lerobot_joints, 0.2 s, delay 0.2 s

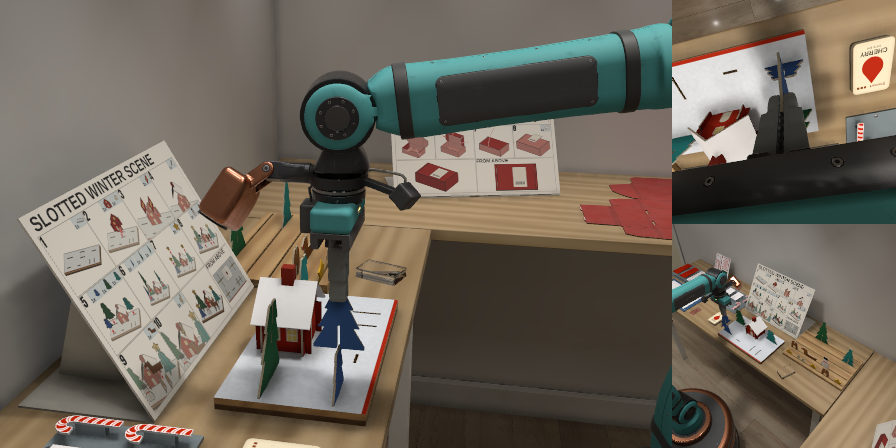R joints -23 -15 113 0 82 8, 465 175 167, 0 1 -100, -25 97 1, 3. Base. Camera 104 933 548, 41 -85 -33, -90 -43 0
{"j1.pos": -23.2, "j2.pos": -15.0, "j3.pos": 113.3, "j4.pos": 0.4, "j5.pos": 81.7, "j6.pos": 8.4, "grip.pos": 2, "forward.pos": 0.0, "left.pos": 0.0, "turn_left.pos": 0.0}

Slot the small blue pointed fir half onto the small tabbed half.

{"j1.pos": -23.2, "j2.pos": -14.7, "j3.pos": 117.0, "j4.pos": 0.4, "j5.pos": 77.6, "j6.pos": 8.4, "grip.pos": 0, "forward.pos": -0.1, "left.pos": 0.2, "turn_left.pos": 0.0}
